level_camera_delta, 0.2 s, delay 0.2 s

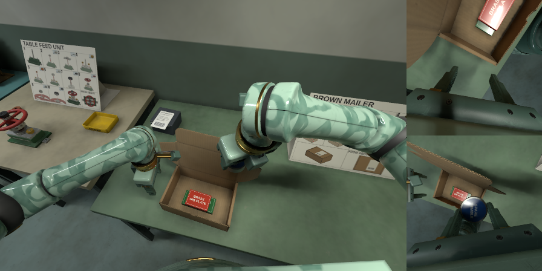R 81 363 225, -7 97 22, 95 -1 33, 54. L -163 545 258, -1 100 0, -5 0 -100, 69. Base. Camera 671, 0 76 65, 100 0 0

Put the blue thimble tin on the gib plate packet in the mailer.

R444576478500490501495 L500500500 B500500500
